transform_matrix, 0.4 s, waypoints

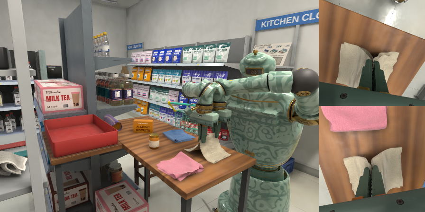R 613 25 76, 0 0 -100, 15 -99 0, 4. L 518 20 77, 0 1 -100, -11 99 1, 3. Base. Camera 1204 545 374, -57 -80 -20, -82 58 2
right matrix: 0.989 0.148 0.003 0.613 0.148 -0.989 -0.002 0.025 0.003 0.002 -1.000 0.076; gripper: 0.004
left matrix: -0.994 -0.113 0.004 0.518 -0.113 0.994 0.008 0.020 -0.005 0.007 -1.000 0.077; gripper: 0.003
base: 0.000 0.000 0.000

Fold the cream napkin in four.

right matrix: 0.994 0.111 0.004 0.613 0.112 -0.994 -0.008 0.025 0.003 0.008 -1.000 0.124; gripper: 0.001
left matrix: -0.997 -0.083 0.003 0.518 -0.083 0.996 0.006 0.020 -0.004 0.006 -1.000 0.125; gripper: 0.000
